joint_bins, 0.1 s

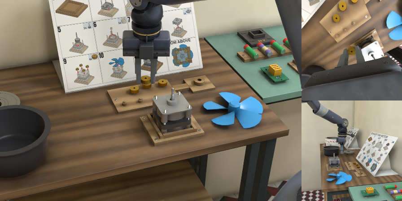R joints 6 43 70 0 66 -134, 585 -50 118, 1 0 -100, -78 -62 -1, 24. Torso joints 460. Base. Camera -61 797 772, 49 -66 -56, -80 -60 1

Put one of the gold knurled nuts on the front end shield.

127 124 137 128 123 98 1 128 128 128 128
